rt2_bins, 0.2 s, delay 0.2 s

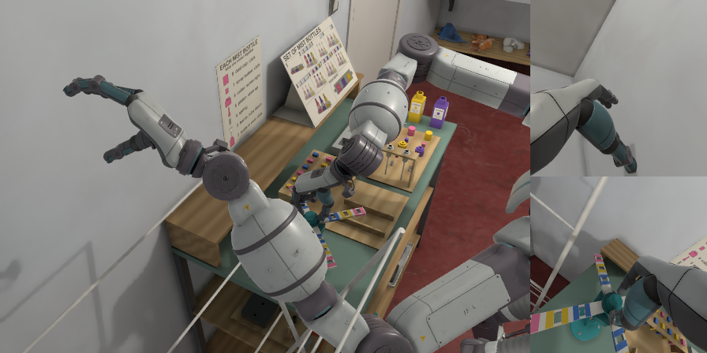R 635 256 231, 0 -2 -100, 99 15 0, 24, tips 21 27 153, 22 87 154, 9 56 79. L 865 666 702, 91 37 -18, -20 0 -98, 119, tips 21 14 152, 30 -130 154, 6 -130 154. Camera 232 1080 1158, 42 -63 -65, -85 -53 -4

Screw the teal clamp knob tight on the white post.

0 128 128 128 129 129 189 204 128 129 129 128 128 128 128 128 131 128 128 128 128 128 128 0 128 128 128 128 128 128 128 128 128
